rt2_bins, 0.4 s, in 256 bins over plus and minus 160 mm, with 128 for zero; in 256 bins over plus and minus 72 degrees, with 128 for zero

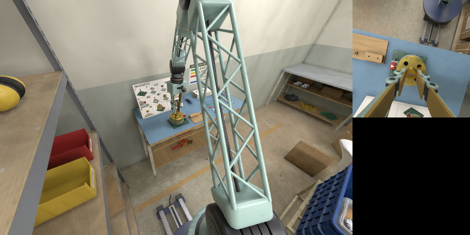R 779 -239 137, -1 1 -100, -8 100 1, 32. Base. Camera 54 168 745, 67 -37 -64, -49 -87 0

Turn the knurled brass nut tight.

0 128 128 128 127 129 67 253 128 128 128
